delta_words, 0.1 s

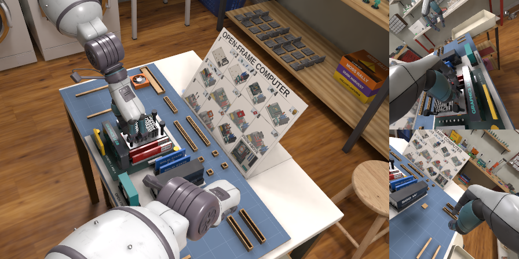R 99 744 385, 0 100 1, 73 0 68, 8, tips 21 38 153, 23 79 155, 8 55 93. L -131 821 702, 0 100 1, -71 -1 70, 12, tips 22 -41 154, 34 -73 155, 9 -75 155. Camera 926, 6 75 66, 100 -8 0

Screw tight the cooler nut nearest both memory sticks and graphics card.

R right 0 close 1t500500500i499500500m500500500 L away 1 close 4t500495500i500499499m500501500
